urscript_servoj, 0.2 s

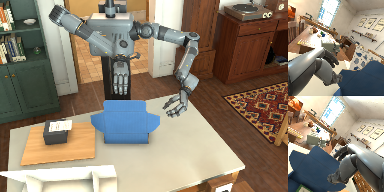R joints 121 33 -108 106 54 -66 115, 605 111 1113, 35 0 -94, 94 1 35, 59, tips 17 9 124, 27 84 125, 6 84 125, -16 84 121. L joints 13 82 -23 104 112 -13 40, 635 329 1012, 33 -84 -43, -93 -36 -1, 31, tips 17 -23 123, 26 -71 125, 6 -71 124, -13 -40 66. Torso joints 665. Base. Camera 1665 204 1829, -81 0 -58, 0 100 1
servoj([2.1053, 0.5679, -1.8895, 1.8508, 0.9421, -1.1479, 2.0007]) # right
rq_move(99) # right
set_thumb([0.017, 0.009, 0.124]) # right
set_index([0.027, 0.084, 0.125]) # right
set_middle([0.006, 0.084, 0.125]) # right
set_ring([-0.016, 0.084, 0.121]) # right
servoj([0.2285, 1.4253, -0.4039, 1.8176, 1.9496, -0.2327, 0.6970]) # left
rq_move(171) # left
set_thumb([0.017, -0.023, 0.123]) # left
set_index([0.026, -0.071, 0.125]) # left
set_middle([0.006, -0.071, 0.124]) # left
set_ring([-0.013, -0.040, 0.066]) # left
set_torso([0.665])
set_base([0.000, 0.000, 0.0000])

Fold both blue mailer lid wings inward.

servoj([2.1083, 0.5954, -1.8959, 1.7864, 0.9692, -1.0937, 1.9216]) # right
rq_move(98) # right
set_thumb([0.017, 0.008, 0.124]) # right
set_ring([-0.016, 0.083, 0.121]) # right
servoj([0.2288, 1.4284, -0.4035, 1.8189, 1.9502, -0.2327, 0.6998]) # left
set_thumb([0.017, -0.022, 0.123]) # left
set_index([0.025, -0.070, 0.125]) # left
set_middle([0.006, -0.070, 0.125]) # left
set_torso([0.663])
